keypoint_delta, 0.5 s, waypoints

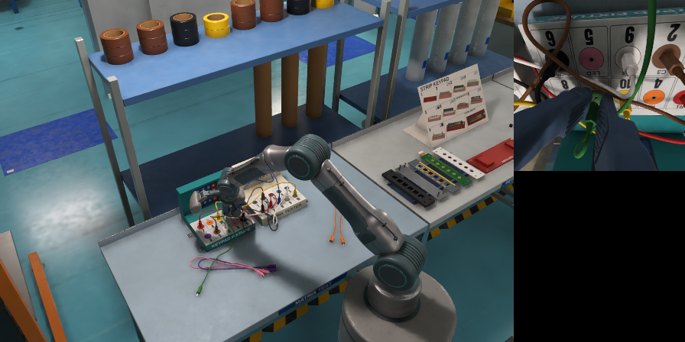R -158 1271 1328, -12 93 35, -97 -4 -22, 11. Base. Camera 1347, -2 63 78, 100 3 0

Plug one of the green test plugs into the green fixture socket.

R494508500496497503516499508 B500500500
